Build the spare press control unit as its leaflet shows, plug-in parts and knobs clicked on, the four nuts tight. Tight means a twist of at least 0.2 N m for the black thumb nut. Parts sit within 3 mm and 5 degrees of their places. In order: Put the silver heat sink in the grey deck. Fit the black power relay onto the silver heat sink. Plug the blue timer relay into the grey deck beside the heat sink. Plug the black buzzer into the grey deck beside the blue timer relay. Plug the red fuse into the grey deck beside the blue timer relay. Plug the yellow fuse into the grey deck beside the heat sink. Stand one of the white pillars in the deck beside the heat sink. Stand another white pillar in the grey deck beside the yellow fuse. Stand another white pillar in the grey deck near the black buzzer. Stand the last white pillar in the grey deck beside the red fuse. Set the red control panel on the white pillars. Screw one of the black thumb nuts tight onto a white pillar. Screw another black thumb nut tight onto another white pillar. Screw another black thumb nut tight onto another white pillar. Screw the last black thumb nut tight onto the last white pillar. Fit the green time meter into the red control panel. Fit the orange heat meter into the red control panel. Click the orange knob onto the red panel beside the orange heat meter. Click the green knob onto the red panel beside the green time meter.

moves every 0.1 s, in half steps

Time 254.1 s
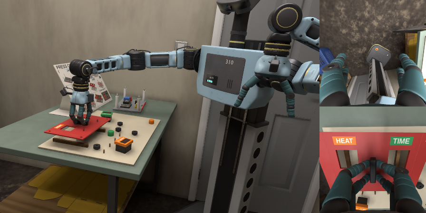C516 R430587478499600500518500598008t519489631i519513631m481512632r481488631e477525538 L580534402500600500409500541112t519566631i519434631m481434631r481566631e649510390

R532456568498498499500
R540446589
R545442606501496498500
R549442613
R550446618503496497500
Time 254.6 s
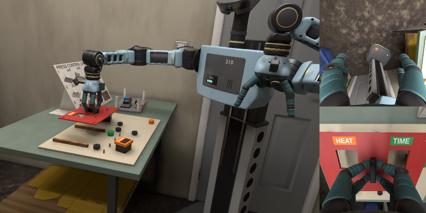C516 R438577495499600499517501599008t519489631i519513631m481512632r481488631e479521561 L580534403500600500409500541112t519566631i519434631m481434631r481566631e649510390

R550450618501496498500
R548456621501496498500
R550460624501496498500
R549466626501496496500
R549472626501496496500
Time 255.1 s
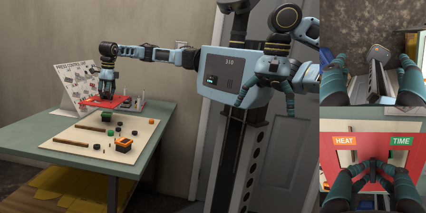C516 R447568521499600499514501599008t519489631i519513631m481512632r481488631e490518585 L580534403500600500409500541112t519566631i519434631m481434631r481566631e649510390

R546480627503496497500
R544484628503496499500
R543490630503496499500
R543494630501496498500e598498568
R543498630501496498500
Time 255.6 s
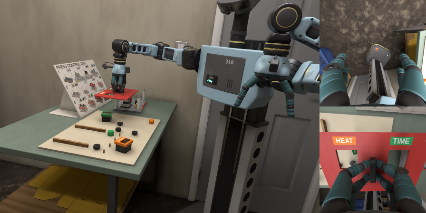C516 R456565548499600500511501599008t519489631i519513631m481512632r481488631e510515603 L580534403500600500409500541112t519566631i519434631m481434631r481566631e649510390

R541500630501496498500t500516493
R539502631503496499500
R536502632503496499500
R534502631503496499500e591502524
R534504631501496498500
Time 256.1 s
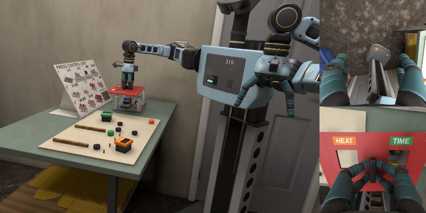C516 R464566575500600500508500600008t519489631i519513631m481512632r481488631e531515612 L580534403500600500409500541112t519566631i519434631m481434631r481566631e649510390

R532506631501496498500
R532510633503496499500
R527512627503496499500m500473485r500524487
R524518618502496501500e542506501
R519524590
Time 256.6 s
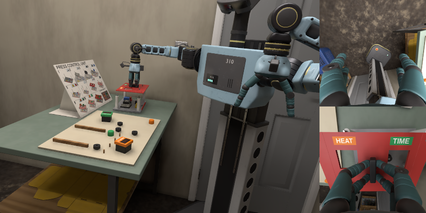C516 R470569602500600500505500600008t519489631i519513631m481512632r481488631e545515613 L580534403500600500409500541112t519566631i519434631m481434631r481566631e649510390

R514530559
R507522530
hold
hold
hold
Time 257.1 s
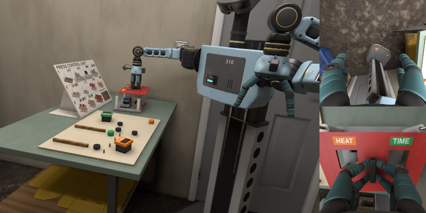C516 R471573610500600500505500600008t519489631i519513631m481512632r481488631e548516613 L580534403500600500409500541112t519566631i519434631m481434631r481566631e649510390

hold
hold
hold
R501496496
hold
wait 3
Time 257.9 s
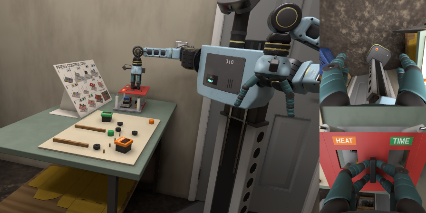C516 R471573610500600500505500600008t519489631i519513631m481512632r481488631e548516613 L580534403500600500409500541112t519566631i519434631m481434631r481566631e649510390

R489500501t500515493
R476502503
R467504504502500501500
R470504503
R480506502
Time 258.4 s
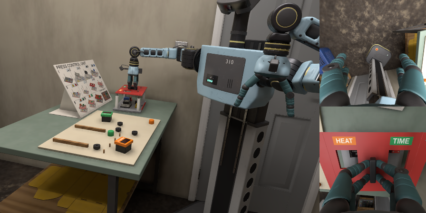C516 R466574611500600501505499600008t519489631i519513631m481512632r481488631e543516613 L580534403500600500409500541112t519566631i519434631m481434631r481566631e649510390

R494508500
R500510500i500474485
R503510499
hold
hold
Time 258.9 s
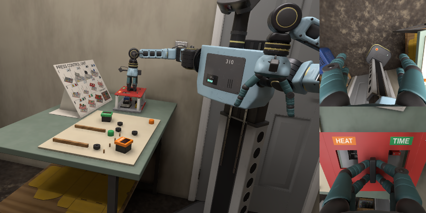C516 R465577611500600501505499600008t519489631i519513631m481512632r481488631e541516613 L580534403500600500409500541112t519566631i519434631m481434631r481566631e649510390

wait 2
R502502501
R502508501
R502512501
R503510499
R503506499
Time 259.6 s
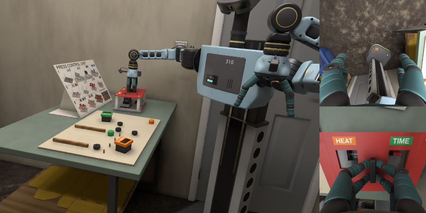C516 R465579611500600501505499600008t519489631i519513631m481512632r481488631e541517613 L580534403500600500409500541112t519566631i519434631m481434631r481566631e649510390

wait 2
R503500499t500512495i500480489m500478489r500519491
Rt500504498i500493497m500492497r500507497
Rt500499500i500501500m500501500r500499500
Rt500497500i500503500m500503500r500497500
R502500501t500495500i500505500m500505500r500495500
Rt500487500i500513500m500513499r500487500
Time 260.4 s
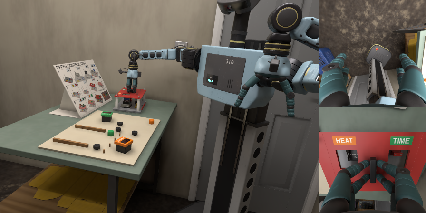C516 R465580611500600501505499600015t519485631i519516631m481515632r481485631e541517613 L580534403500600500409500541112t519566631i519434631m481434631r481566631e649510390

Rt500489500i500511500m500514499r500489500
Rt500493500i500506500m500512499r500493500
Rm500503500
Rm500498500
hold
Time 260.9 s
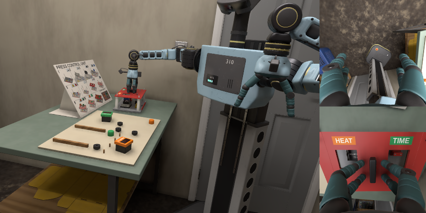C516 R465580611500600501505499600035t519475631i519525631m481528631r481475631e541517613 L580534403500600500409500541112t519566631i519434631m481434631r481566631e649510390

hold
R502476501t500502500i500497500m500498500r500503500
R502452494500496500500t500507498i500490497m500490497r500511497e500500500
R502436469500480500500t500512496i500482494m500482494r500519494
R501434435500462500500t500500501i500501500m500500501r500498500
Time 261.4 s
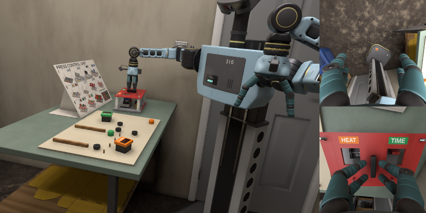C516 R465574610500600501502499600019t519481629i519517629m481518629r481484629e542516613 L580534403500600500409500541112t519566631i519434631m481434631r481566631e649510390

R500448399501442498500i500506502
R500464378501430498500t500494502m500509503e475496498
R500480365499422497500e461506498
R502488361498420499500r500498501
R500490359498418499500
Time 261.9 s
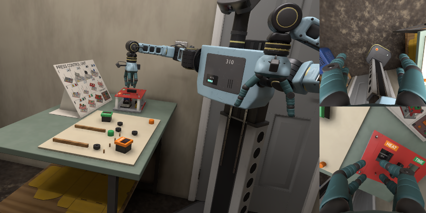C516 R465566585500600502455498589029t519477631i519522631m481523631r481477631e536516612 L580534403500600500409500541112t519566631i519434631m481434631r481566631e649509390

R500494361498418499500
R500498359499418497500
R502504360499418497500e414506474
R502510360498418499500
R502516361496418499500
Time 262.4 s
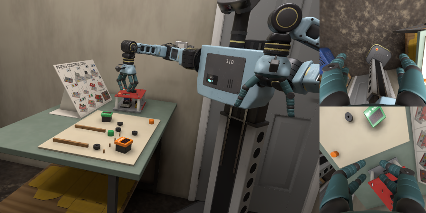C516 R465566556500600502412499548029t519477631i519523631m481523631r481477631e520516608 L580534403500600500409500541112t519566631i519434631m481434631r481566631e649510390

R501526363496420499500
R502536366496422499500
R502550372498424499500
R502564380498430499500
R502582399498440499500
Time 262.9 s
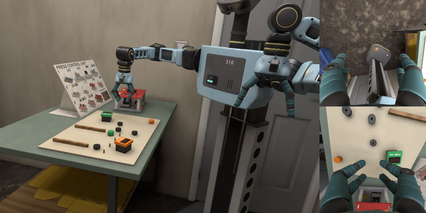C516 R464574528500600501400500494029t519477631i519523631m481523631r481477631e499517595 L580534402500600500409500541112t519566631i519434631m481434631r481566631e649510390

R502594423496454499500
R502588454496472501500
R502574480
R504546495
hold
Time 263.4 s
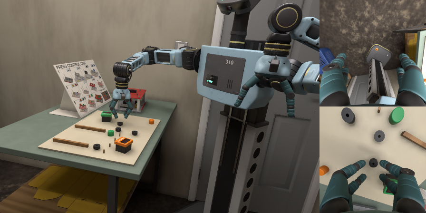C516 R464591518501600500404501473029t519477631i519523631m481523631r481477631e492521587 L580534402500600500409500541112t519566631i519434631m481434631r481566631e649510390

hold
hold
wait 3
R499500502
hold
hold
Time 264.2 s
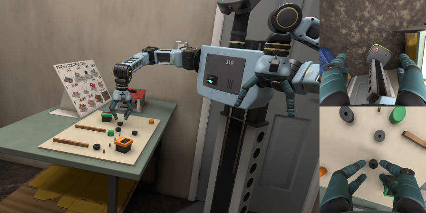C516 R464592518500600500404500473029t519477631i519523631m481523631r481477631e492521588 L580534402500600500409500541112t519566631i519434631m481434631r481566631e649510390

hold
R499516502
R499534502
R499546502502500501500
R500546500
R502532501
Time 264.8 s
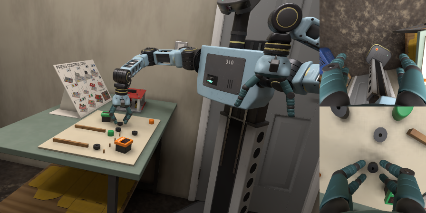C516 R464599518500600501404501473029t519477631i519523631m481523631r481477631e491523586 L580534402500600500409500541112t519566631i519434631m481434631r481566631e649510390

hold
hold
hold
hold
Rt500505500i500496500m500495500r500505500
R500500500
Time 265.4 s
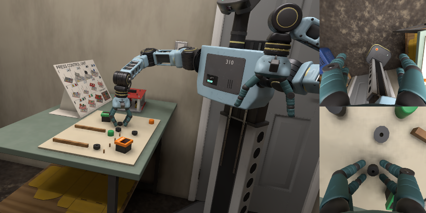C516 R464601518500600501404500473028t519478631i519522631m481523631r481477631e491524586 L580534402500600500409500541112t519566631i519434631m481434631r481566631e649510390

Rt500505500i500496500m500495500r500506500
Rt500505500i500496500m500495500r500506500
Rt500505500i500496500m500495500r500505500
R502498501t500505500i500496500m500495500r500506500
Rt500505500i500496500m500495500r500506500
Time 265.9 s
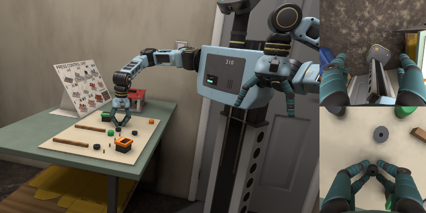C516 R464601518500600501404500473013t519486631i519516631m481515631r481486631e491524586 L580534402500600500409500541112t519566631i519434631m481434631r481566631e649510390

Rt500505500i500496500m500495500r500506500
Rt500505500i500496500m500495500r500506500
Rt500505500i500496500m500495500r500506500
Rt500505500i500496500m500495500r500505500
Ri500496500m500495500
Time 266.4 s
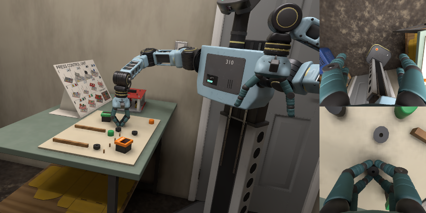C516 R464601518500600501404500473001t519494631i519511631m481508631r481494632e491524586 L580534402500600500409500541112t519566631i519434631m481434631r481566631e649510390

Rt500499500i500496500m500499500
Rt500499500i500495500m500500499
Ri500495500
Rt500505498i500496498m500493497r500507497
Rt500509496i500489494m500485494r500514493
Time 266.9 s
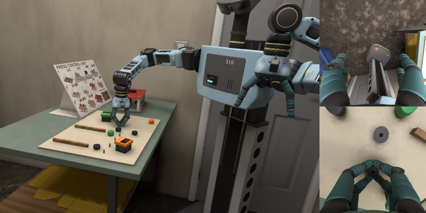C516 R464601518500600501404500473000t519493631i519507632m481508631r481495632e491524586 L580534402500600500409500541112t519566631i519434631m481434631r481566631e649510390

Rt500514493i500483490m500479490r500520489
Rt500511495i500485492m500482491r500518490
Rt500506497i500491495m500488494r500512493
hold
hold
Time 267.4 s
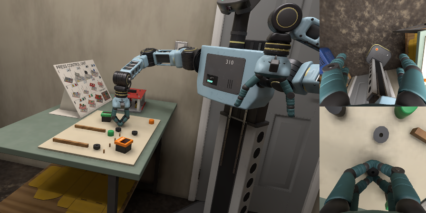C516 R464601518500600501404500473000t519498629i519505629m481504630r481497630e491524586 L580534402500600500409500541112t519566631i519434631m481434631r481566631e649510390

hold
hold
hold
hold
hold
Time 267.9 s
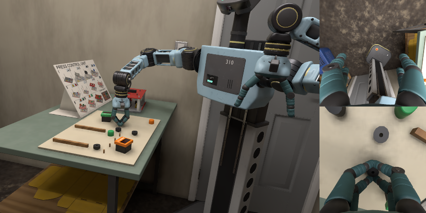C516 R464601518500600501404500473000t520498629i519505629m481503630r481497630e491524586 L580534402500600500409500541112t519566631i519434631m481434631r481566631e649510390

hold
hold
hold
R502492501
R502478501r500512494
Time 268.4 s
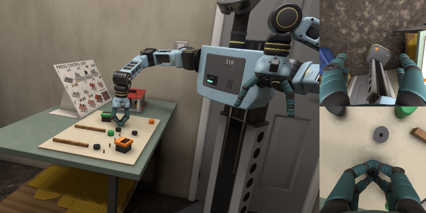C516 R464600518500600501404500473000t520498629i519504629m481503630r481497630e491524586 L580534402500600500409500541112t519566631i519434631m481434631r481566631e649510390

R502460501
R502446501
R500440500t499506497i500490495m500488494r500513493
R500440500t499507496i500488494m500486492r500516491
R502452501t499509496i500486493m500484491r500517490
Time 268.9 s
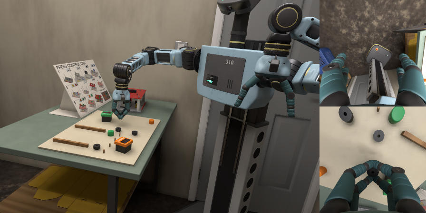C516 R464590518500600500404500473000t519498629i519504629m481503630r481497630e492521587 L580534402500600500409500541112t519566631i519434631m481434631r481566631e649510390

Rt499509495i500485492r500518489
R501488503m500483491r500518490
hold
hold
hold
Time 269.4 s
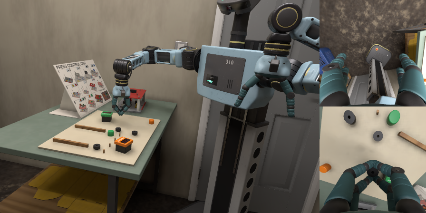C516 R464587518500600501404500473000t519498629i519504629m481503630r481497631e492521588 L580534402500600500409500541112t519566631i519434631m481434631r481566631e649510390

R501482517m500483490
R500462538
R499438565500502500500
R502424589500504500500
R505422607500506500500
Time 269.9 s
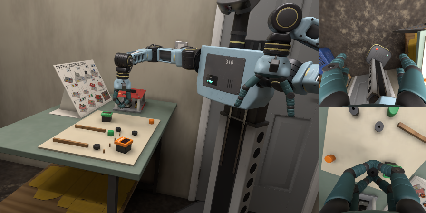C516 R464578527500600500403500474000t519498629i519505629m481503630r481497631e499518595 L580534402500600500409500541112t519566631i519434631m481434631r481566631e649510390

R508428621e585486566
R514444629503506499500r500519489e595492563
R521458633e603500557
R528478638501506498500e612500550
R534494638501506498500e616502543
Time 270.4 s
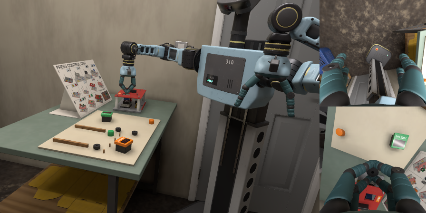C516 R466567553500600500403500478000t519498629i519505630m481502630r481496631e520516608 L580534403500600500409500541112t519566631i519434631m481434631r481566631e649510390

R540506640503506499500e621500534
R546512635503506499500e615498521
R550518630503506499500e615502515
R549524619502506501500
R541534592
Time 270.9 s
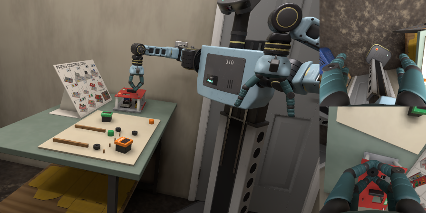C516 R475569581500600500402500482000t519498629i519505630m481502630r481496632e545516613 L580534403500600500409500541112t519566631i519434631m481434631r481566631e649510390

R529540558
R514530528
R505516510r500520488
Rt499507497i500487493m500487493r500517490
Rt499505498i500490495m500490495r500515492
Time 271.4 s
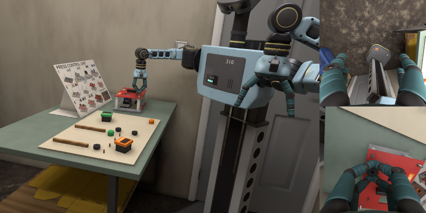C516 R479575589500600500401500483000t519498629i519505630m481502629r481496632e551516613 L580534403500600500409500541112t519566631i519434631m481434631r481566631e649510390

hold
hold
R503500486
R504502474501502498500r500514492
R506504464
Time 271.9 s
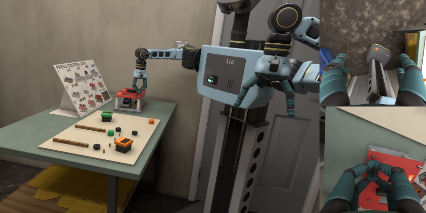C516 R479575587500600501401500483000t519498629i519505630m481502630r481496631e551516613 L580534403500600500409500541112t519566631i519434631m481434631r481566631e649510390

R506504464
R505506472
R503508484
R504512495e500506500
R502512501e500508500
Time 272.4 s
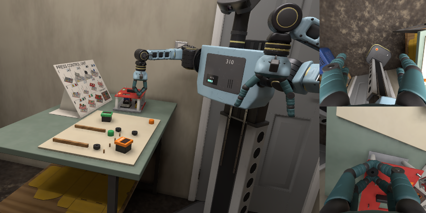C516 R480577582501600501401501484000t519498629i519505630m481502629r481496631e549516613 L580534403500600500409500541112t519566631i519434631m481434631r481566631e649510390

hold
hold
hold
R502502501500490500500
R502504501500482500500
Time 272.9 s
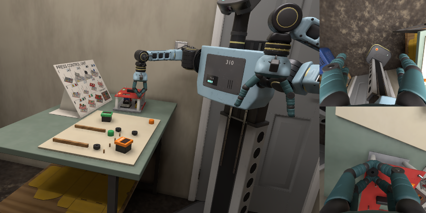C516 R480578582501600501401501483000t519498629i519505630m481502630r481496631e549516613 L580534403500600500409500541112t519566631i519434631m481434631r481566631e649510390

R502506501500476500500
R502506501500476500500
hold
Rr500514493
Rt500506497i500489494m500488494r500514492
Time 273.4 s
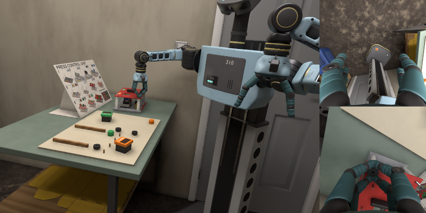C516 R480579582501600501405501469000t519499629i519505630m481503630r481496631e549516613 L580534402500600500409500541112t519566631i519434631m481434631r481566631e649510390

R501498503499498502500
Ri500489495
Rt499507497i500487494m500486493r500516492
Rt499508496i500485492m500485491r500518490
R502500501498516499500t499509495i500484491m500484490r500519489
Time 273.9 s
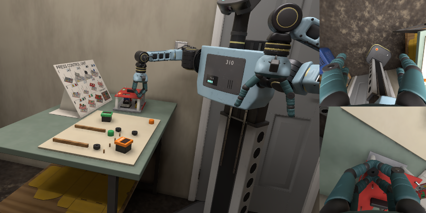C516 R480579582500600501405500468000t520499629i519505630m481503630r481496631e549516613 L580534402500600500409500541112t519566631i519434631m481434631r481566631e649510390

R502500501498542499500m500483490e497508501
R502498501500578500500
R501498503500610500500t499507496i500487493m500486492r500516491e498508499
R501498503500632500500t499509496i500485492m500484491r500518490
R501498503500644500500i500484491m500483490r500519489e499506502
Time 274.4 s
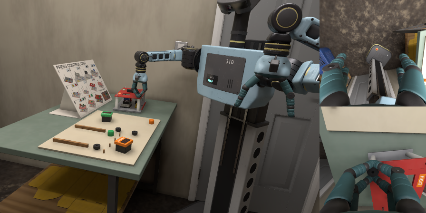C516 R480579582501600500403501525000t519498629i519505630m481503630r481496631e549517613 L580534402500600500409500541112t519566631i519434631m481434631r481566631e649510390

R501498503500648500500
R501498503500648500500t499510495m500483491e503510499
R501498503500648500500
R502498501500648500500e506512500
R502498501502648501500t499510495i500486493m500484492r500518490
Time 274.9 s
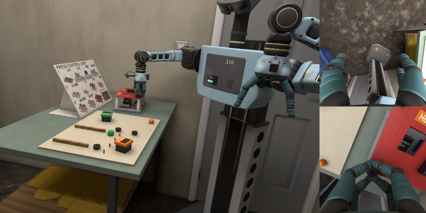C516 R480579582501600499477501597000t519497630i519504630m481502630r481496631e549518613 L580534402500600500409500541112t519566631i519434631m481434631r481566631e649510390

R502500501502648501500m500485492e504504501
R502500501502646501500t499510495i500487493r500517491e502504501
R502500501500646500500t499509496i500488494m500487493r500515492
R501500503500648500500e503508499
R501500503500648500500
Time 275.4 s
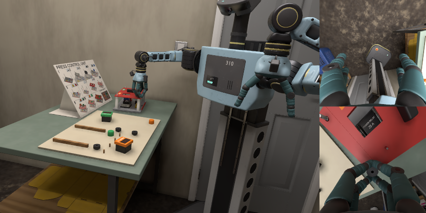C516 R480579582500600499575500566000t519497631i519505630m481502630r481496631e550519613 L580534402500600500409500541112t519566631i519434631m481434631r481566631e649511390

R501500503500648500500t499508496i500490495m500489494r500514493e504512499
R499500502500648500500r500513493
R499500502500648500500e498508499
R501500503500648500500t499510495i500487494m500487493r500514492e498506499
R501500503500648500500t499513493i500482491m500482490r500520489e501510498
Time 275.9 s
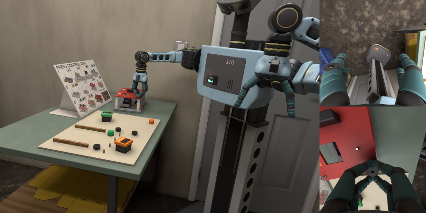C516 R480579582499600500594500465000t519496631i519506630m481503630r481497631e550520613 L580534402500600500409500541112t519566631i519434631m481434631r481566631e649510390

R501500503500648500500t500511494i500485492m500485492r500515491
R501500503500648500500i500485493r500515492e498506499
R501500503500646500500r500514492e498512499
R501500503500646500500t499512494i500483491m500482490r500516491
R501500503500648500500t499513493i500482490m500480489r500519489e500510500
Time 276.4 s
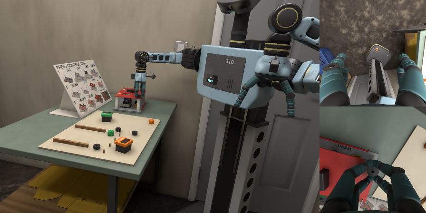C516 R480579582500600501513501401000t519496631i519507631m481505631r481498630e550522613 L580534402500600500409500541112t519566631i519434631m481434631r481566631e649510390

R502500501500648500500t499512494i500483491m500482490r500516491
R502500501500648500500t499513493i500482490m500480488r500519489e500512500
R502500501500622500500t499512494i500484492m500481490r500516491
R502500501500576500500
hold
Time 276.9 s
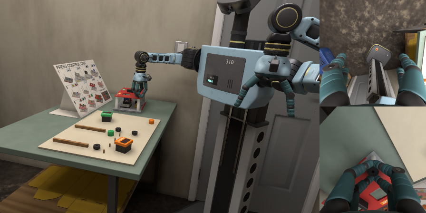C516 R480579582500600501427501432000t519496631i519506630m481505631r481498630e550524613 L580534403500600500409500541112t519566631i519434631m481434631r481566631e649510390

Rt499510495i500486493m500484492r500512493
Rt499508496i500489495m500486493r500510495
Rt499509495i500487494m500485492r500513493
R502500501500496500500
R502500501500478500500t500505497i500492496m500491495r500507496
